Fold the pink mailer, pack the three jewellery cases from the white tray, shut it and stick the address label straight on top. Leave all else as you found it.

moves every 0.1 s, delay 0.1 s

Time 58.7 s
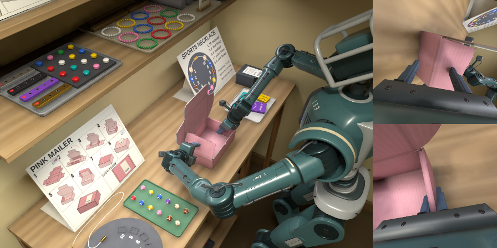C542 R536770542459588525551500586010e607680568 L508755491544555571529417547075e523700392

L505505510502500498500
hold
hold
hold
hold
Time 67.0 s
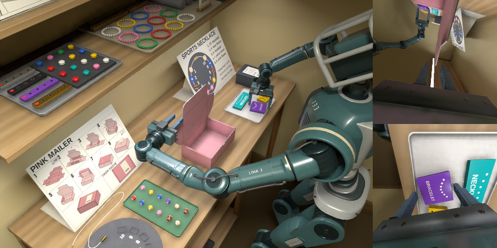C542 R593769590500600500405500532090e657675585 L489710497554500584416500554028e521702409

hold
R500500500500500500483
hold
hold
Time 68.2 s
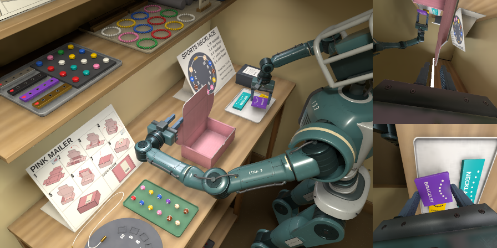C542 R593759590500600500405500532076e661672584 L489710497554500584416500554028e521702409

R500500500
hold
R497498497
R482493481500502500500
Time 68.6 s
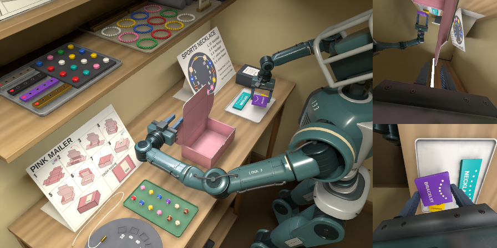C542 R592758590500600500405500532076e661671584 L489710497554500584416500554028e521702409

R466487463500503500500
R459484455501504499500e459493499
R459484454500504500500e455489496
R459484454500504500500e454490493
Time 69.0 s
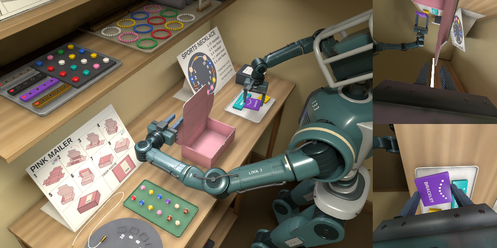C542 R576752572500600500407500537076e645668584 L489710497554500584416500554028e521703409

R459485453500504500500
R458489452500504500500
R458494453500504500500
R457497453500504500500e449499477
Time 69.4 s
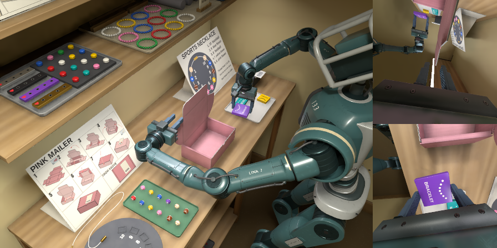C542 R558747551501600500410501543076e624667578 L489710497554500584416500554028e521703409

R457499453500504501500e450501473
R456500453500504501500e452504469
R457500452500504500500e455506465
R457500453500504500500e455507459
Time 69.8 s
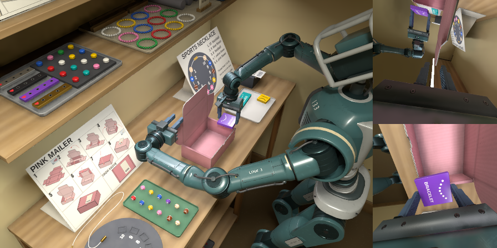C542 R540747531501600500412501548076e603668565 L489710497554500584416500554028e521702409

R456501452500504501500e460507456
R457505453500504501500
R462514458500503501500
R476533474500502501500
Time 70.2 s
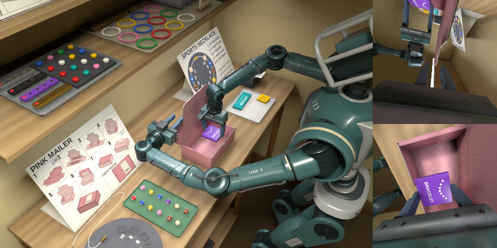C542 R522749511501600500415501553076e587674544 L489710497554500584416500554028e521702409

R489551489
R498550499e497528486
R500537501500500501511 L500500500
R500519502
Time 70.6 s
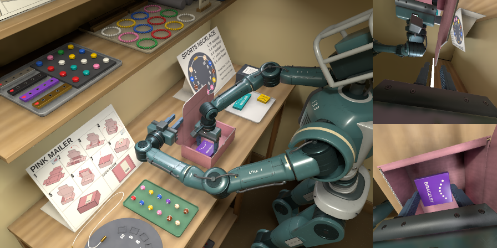C542 R519768508500600500416500554080e584686536 L489710497554500584416500554028e521702409

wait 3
R500500500
hold
hold
R500479500
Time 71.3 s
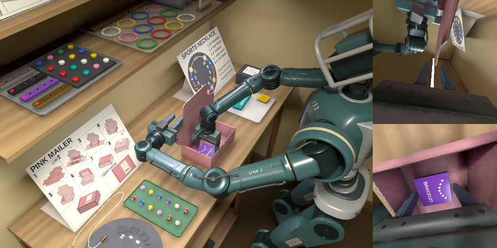C542 R519770508500600500416500554087e584687536 L489710497554500584416500554028e521702409

R500458500
R500449501
R503453503500500499497e504470512
R516462519e513470527 Le500501500
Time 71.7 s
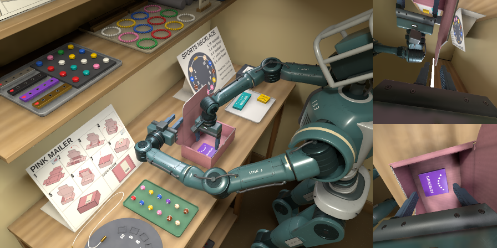C542 R520753508499600500416500554087e585676541 L489710497554500584416500554028e521702409

R532476536500501499500e527474544
R539489548500502500500
R539497551500502500497
R538501552
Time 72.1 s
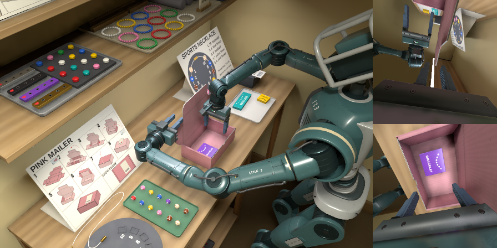C542 R532744524499600500417499556081e599668561 L489710497554500584416500554028e521702409

R537502552499502499497e542494536
R538504552
R539504551500502500500
R540506550
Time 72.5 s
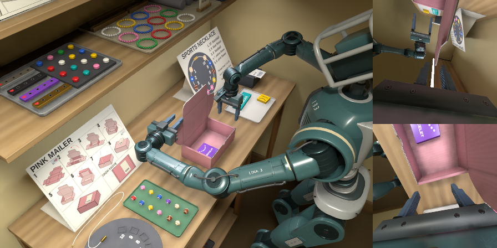C542 R549745546500600499418500558078e618667575 L489710497554499584416500554028e521703409

R540508548500502499496e545502520
R541510547e545501516
R541510546500501500500e546502513
R543511547500502500500e546504510
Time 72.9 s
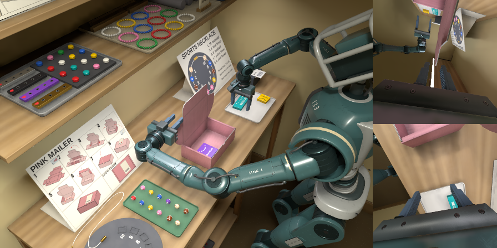C542 R566748567500600499420500559074e638668583 L489710497554499584416500554028e521703409

R542511547500502500496
R542511546
R542510546500502500500
R541510546
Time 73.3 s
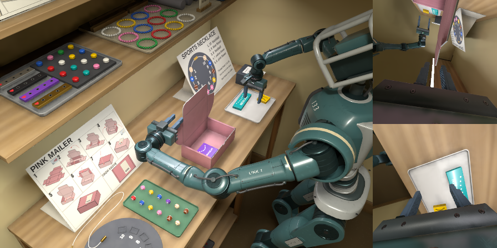C542 R585753588500600499421500561070e657671585 L489710497554500584416500554028e521703409

R539511544501501500497e527504498
R531515535501501499500e517502498
R521517524
R511512513500501500500
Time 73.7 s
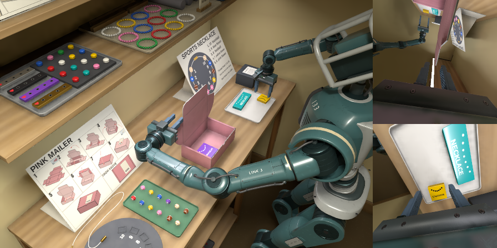C542 R600759605500600500422500563067e665673584 L489710497554500584416500554028e521703409

hold
R500500500
hold
R500502500
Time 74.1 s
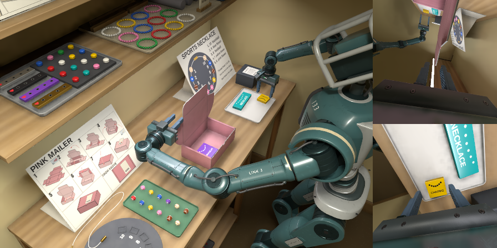C542 R602761607500600500423500563067e666673584 L489710497554500584416500554028e521703409

R503511503500498500500
R505521506500497500500
R504524505
R502520502
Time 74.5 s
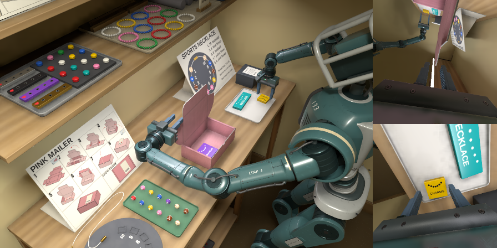C542 R603767608500600500421500561067e664676584 L489710497554500584416500554028e521703409

R501511500
R500503500
hold
R500500500500500500483
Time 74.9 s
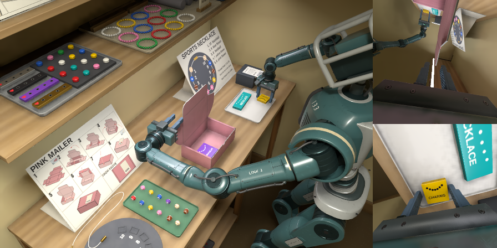C542 R603771609500600500421500561067e663677584 L489710497554500584416500554028e521703409

hold
hold
hold
R500498500
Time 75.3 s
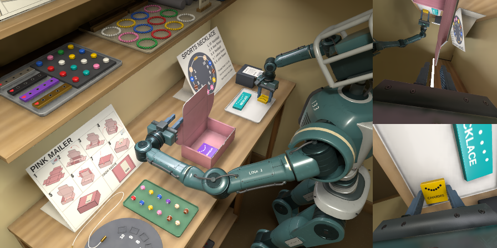C542 R603771609500600500421500561054e663677584 L489710497554500584416500554028e521703409

R500488500
R499476500
R499471500
R500472500
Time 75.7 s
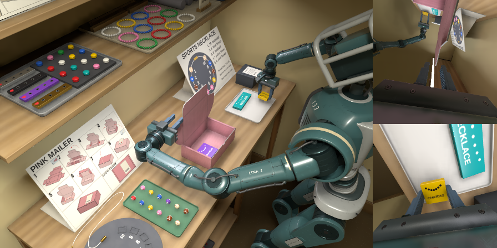C542 R603763609500600500421500561054e666674584 L489710497554500584416500554028e521703409

R500483500e504493500
hold
hold
hold
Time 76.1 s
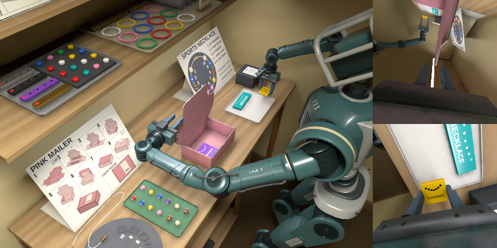C542 R603758609500600500421500561054e667673584 L489710497554500584416500554028e521702409

R483496480500499500500
R466491460500498500500
R458489453e471493502
R458489452500499500500e465493502
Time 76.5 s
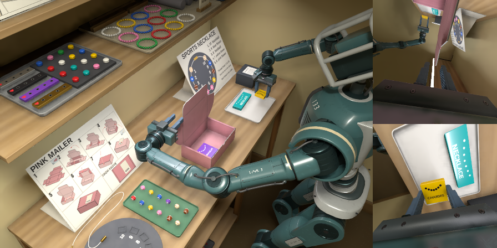C542 R591755595500600500420500560054e660671584 L489710497554500584416500554028e521702409

R459489454500499500500e464493500
R460489453500498500500e461493498
R459490453e457493495
R458490453500498500500
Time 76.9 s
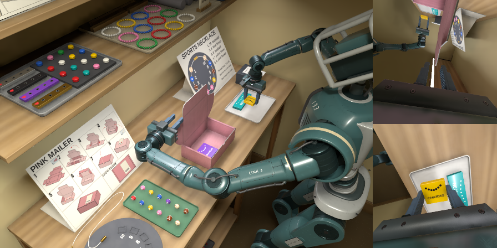C542 R574751575500600500419500558054e643668584 L489710497554500584416500554028e521703409

R458491453
R459494452499499500500
R459497453499499500500e453499482
R458499454500498500500e451501477
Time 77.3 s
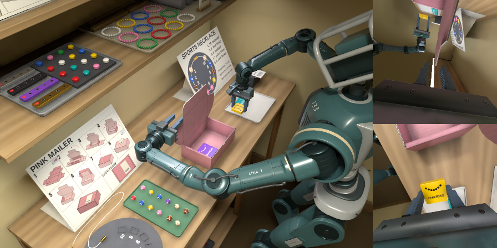C542 R556748554501600500418501557054e622668577 L489710497554500584416500554028e521703409

R458500453e453502473
R459502453500499501500e454505469
R459506454500499501500
R463514458500498501500
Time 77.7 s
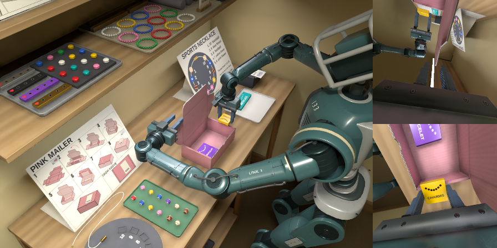C542 R538749534501600500416501555054e602670564 L489710497554500584416500554028e521703409

R477534474
R490550489e487530483
R498549499e493527489
R500536501500500500511
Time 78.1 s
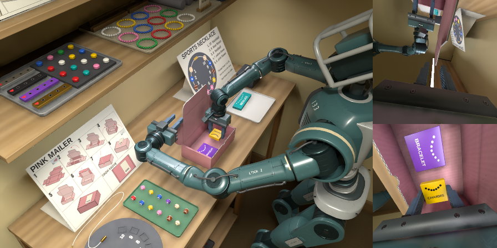C542 R531767526500600500416500554054e594681555 L489710497554500584416500554028e521703409

R500518501
hold
hold
hold
hold
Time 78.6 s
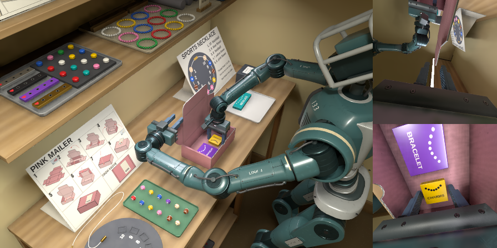C542 R531771526500600500416500554065e594684554 L489710497554500584416500554028e521703409

R500478501
R500456500
R500446500e506466510
R503449503
